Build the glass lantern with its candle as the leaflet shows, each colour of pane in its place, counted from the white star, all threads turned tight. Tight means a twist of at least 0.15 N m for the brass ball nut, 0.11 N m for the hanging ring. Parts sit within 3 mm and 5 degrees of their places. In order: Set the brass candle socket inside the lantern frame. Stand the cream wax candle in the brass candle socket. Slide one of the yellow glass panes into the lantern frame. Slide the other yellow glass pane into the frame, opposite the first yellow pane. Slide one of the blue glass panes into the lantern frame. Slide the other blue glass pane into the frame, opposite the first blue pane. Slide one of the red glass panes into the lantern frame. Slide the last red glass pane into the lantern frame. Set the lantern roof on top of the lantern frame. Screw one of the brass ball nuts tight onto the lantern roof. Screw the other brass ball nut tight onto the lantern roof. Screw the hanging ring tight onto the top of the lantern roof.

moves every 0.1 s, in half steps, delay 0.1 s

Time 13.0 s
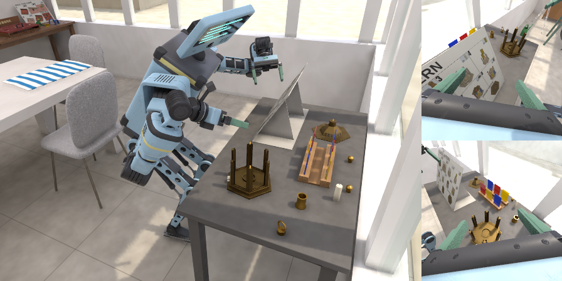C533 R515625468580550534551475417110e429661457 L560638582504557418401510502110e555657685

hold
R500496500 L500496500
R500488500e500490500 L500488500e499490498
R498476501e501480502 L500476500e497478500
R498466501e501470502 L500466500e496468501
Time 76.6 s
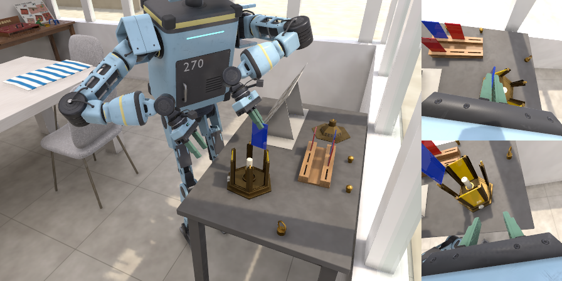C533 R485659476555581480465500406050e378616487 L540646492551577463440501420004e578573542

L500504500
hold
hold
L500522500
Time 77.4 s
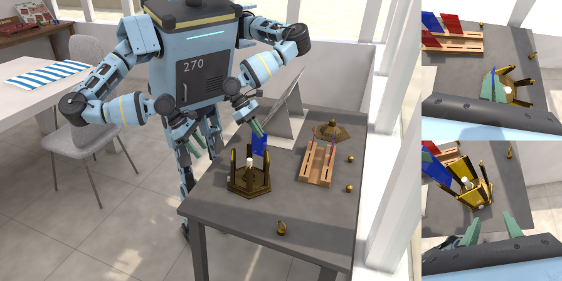C533 R485659476555581480465500406050e378616487 L540658492551578463440501420004e576581541

L500566500499500501500e490538495
L500554500
L500542500
L500530500
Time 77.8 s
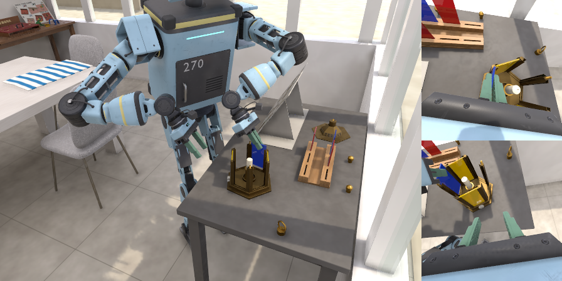C533 R485659476555581480465500406050e378616486 L540670493551578462440500420004e574589540

L500522500
L500512500
hold
hold
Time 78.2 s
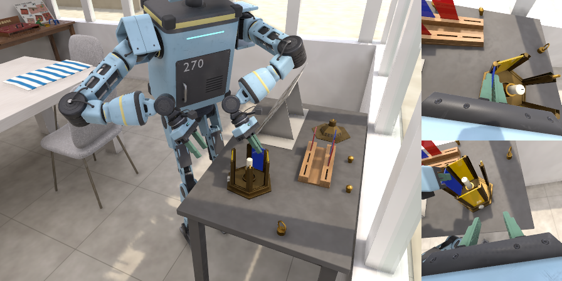C533 R485659476555581480465500406050e378616486 L540673493551577462440500420004e573590540

R474500483 L500502500500500500514
R445500464500502500500 L500498500
R421500450500504500500 L500474500
R412500445 L503444500500502500514
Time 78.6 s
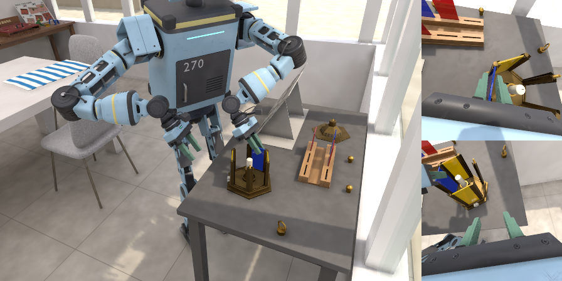C533 R475659469554581479464500407050e369607489 L540671493551577462440500420018e574589540

R408500444500502500500 L520422498500510500500
R410500444500504500500 L537416496500518500500e551426532
R427500453 L554416494500526500500e564420549
R446500465 L564422493500534500500e572424567
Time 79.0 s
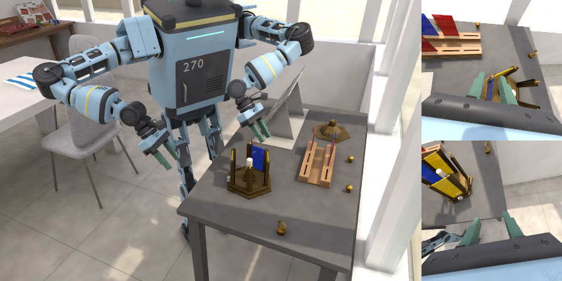C533 R457659458554581478462500408050e358588495 L547654492545577456430500428032e584575546

R472500482 L572428493500536500500
R492500494 L575434496500536500500
L581446499500536500500
L586460502500536500500e561468602
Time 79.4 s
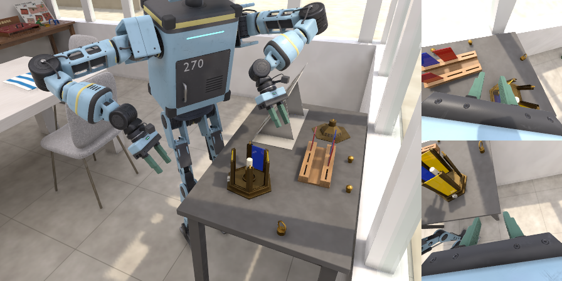C533 R453659456554581478462501408050e357585496 L563640491532577445414499449032e599564565

R500500500 L592478505500536500500e554480603
L596490510500536500500e547498604
L597496523500536500500e545520611
L595500532500536500500e538530612
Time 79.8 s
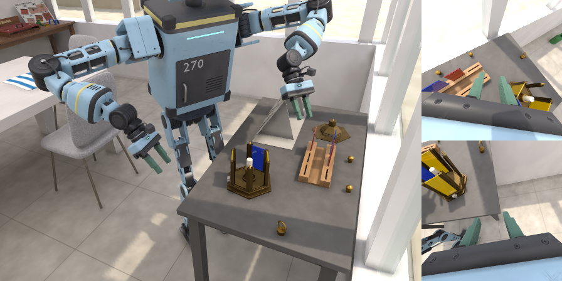C533 R453659455554581478462500408050e357585496 L583636493516577438403499474032e610563588

L586512540500534500500e528534602
L579508542499534499500
L565524541501532499500
L554532535499528499500
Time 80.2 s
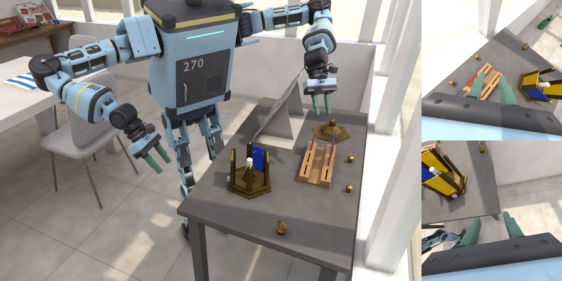C533 R453659456554581478462500408050e357585496 L600640501500577436400498498032e614567606

L547542533499528499500
L544550533500528500500e506544533
L541556533500528500500e506566533
L540564534501528499500e503574530
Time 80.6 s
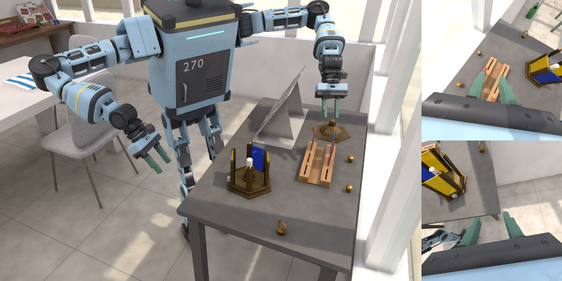C533 R453659456554581478462500408050e357585496 L608648507489577437401498515032e615572612

L541566536500530497500e499572523
L537564534499530499500
L531554528499524499500
L521534516499516499500
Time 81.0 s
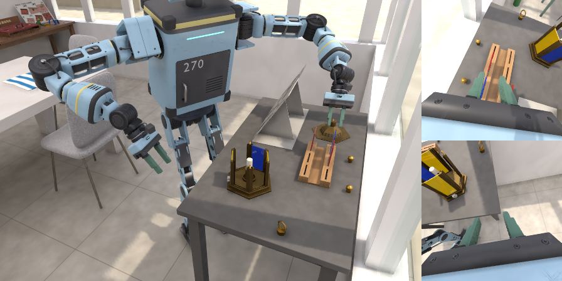C533 R453659456554581478462500408050e357585496 L616662515476577440406499535032e615587616

L508518509500508500500
hold
hold
L500524500
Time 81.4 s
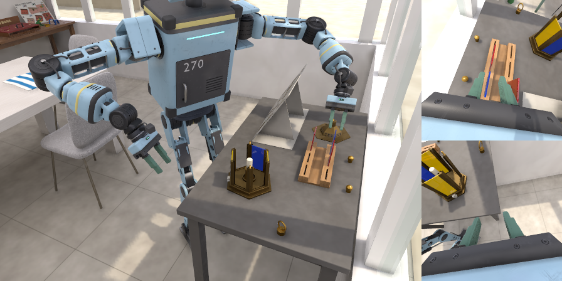C533 R453659456554581478462500408050e357585496 L618665516473576441408499540032e615590616

L500548500501502499500
L500554500
L501542499
L501526501
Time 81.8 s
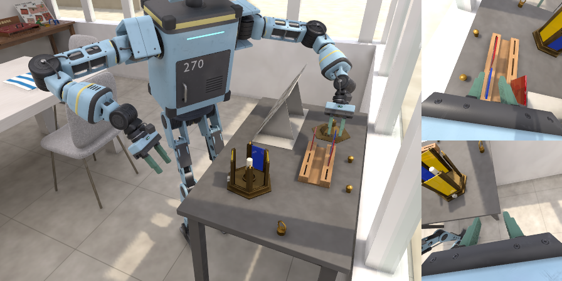C533 R453659456554581478462500408050e357585496 L618675516473577442409499541032e614595613

L499510501
hold
L500500500500500500468
L500500500
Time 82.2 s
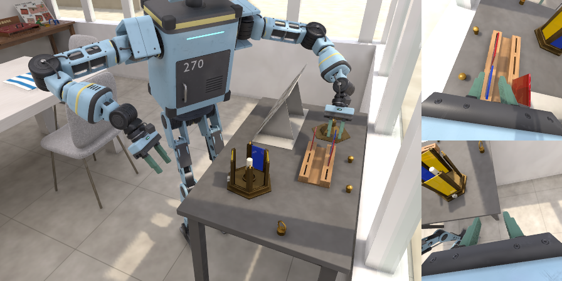C533 R453659456554581478462500408050e357585496 L618676516473577442409499541025e614595613

hold
hold
hold
hold
L500474500
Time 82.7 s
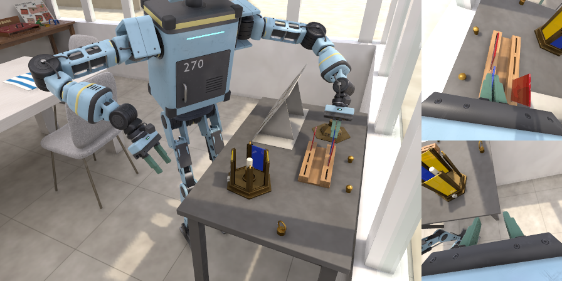C533 R453659456554581478462500408050e357585496 L618676516473577442409499541004e614595613

L500444500
L501418499500494500500
L503410500500486500500
L503400500500480500500
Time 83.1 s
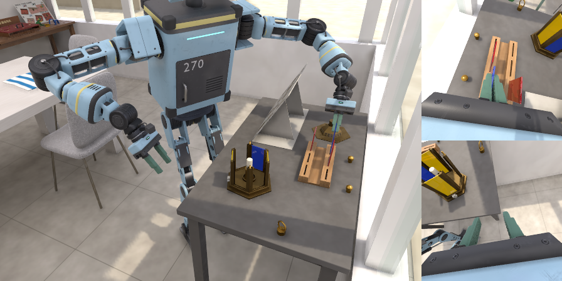C533 R453659456554581478462500408050e357585496 L618663516475577441407499538004e615588618

L500394497499476501500e499450534
L493392493499472501500
L481398485500470500500
L459424476501468501500
